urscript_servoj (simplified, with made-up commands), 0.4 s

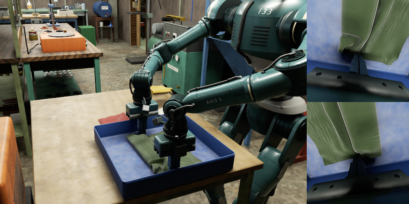R joints 57 20 -74 76 60 -86 -34, 498 -94 19, -1 -1 -100, 100 -6 -1, 2. L joints 78 29 -105 76 84 -67 -46, 517 169 19, 0 0 -100, -100 8 0, 2. Torso joints 438. Base. Camera 891 757 518, -43 -83 -37, -89 45 2
right: servoj([1.0034, 0.3519, -1.2921, 1.3218, 1.0439, -1.5090, -0.5996])
right: rq_move(251)
left: servoj([1.3528, 0.5094, -1.8390, 1.3197, 1.4679, -1.1650, -0.7942])
left: rq_move(251)
set_torso([0.438])
set_base([0.000, 0.000, 0.0000])

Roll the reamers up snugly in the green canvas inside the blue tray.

right: servoj([1.0151, 0.3342, -1.2898, 1.2689, 1.0447, -1.5020, -0.6289])
right: rq_move(248)
left: servoj([1.3491, 0.4887, -1.8310, 1.2718, 1.4741, -1.1703, -0.8201])
left: rq_move(248)
set_base([0.000, 0.000, 0.0001])
